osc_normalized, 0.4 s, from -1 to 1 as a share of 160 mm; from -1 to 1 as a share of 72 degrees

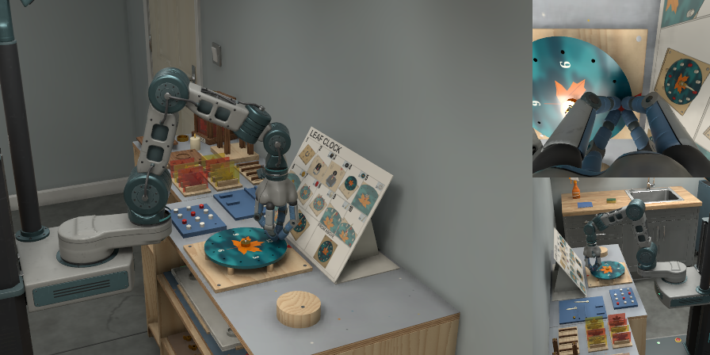R 529 -147 52, 0 0 -100, 72 -69 0, 9, tips 0 -14 157, 14 0 157, 0 14 157, -14 0 157. Base. Camera -140 -1639 871, 37 85 -38, 92 -39 0

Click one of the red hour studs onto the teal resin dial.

[0.000, 0.000, 0.000, 0.000, 0.000, 0.000, 0.80, 0.000, -0.034, 0.009, 0.042, 0.000, 0.012, 0.000, 0.047, 0.013, -0.042, 0.000, 0.012, 0.000, 0.000, 0.000]
